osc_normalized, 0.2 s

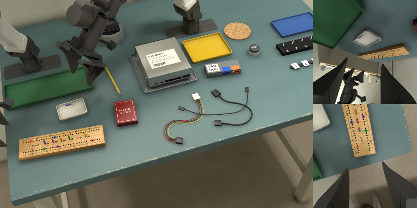R 418 -388 919, 3 24 -97, 99 -12 0, 75. L 283 -141 930, 33 -62 -72, 88 48 -1, 75. Camera 1178 -144 1784, -63 16 -76, 30 95 -4

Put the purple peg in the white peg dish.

[0.000, 0.000, 0.000, 0.000, 0.000, 0.000, -1.00, -0.015, 0.031, 0.003, 0.006, 0.003, 0.000, -1.00]
